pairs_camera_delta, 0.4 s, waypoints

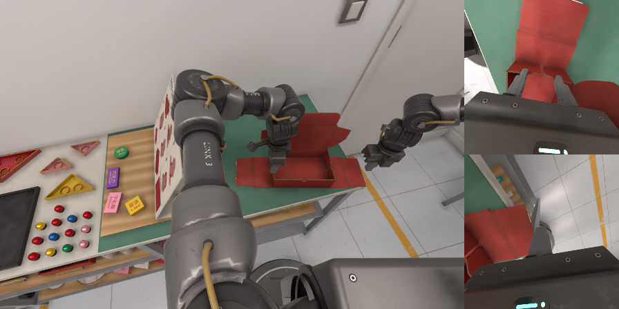R 514 48 829, 4 54 84, 100 0 -4, 0. L 148 30 802, 4 53 85, 2 -85 53, 53. Base. Camera 766, -3 -54 -84

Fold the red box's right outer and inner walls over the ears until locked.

R: position x=-1 y=-1 z=+5 rotation rx=-0.2 ry=+0.2 rz=+0.1 | L: position x=-1 y=+6 z=+15 rotation rx=-0.9 ry=-0.1 rz=+0.0 grip=+3 | base forward=+0 left=+0 turn_left=+0.0
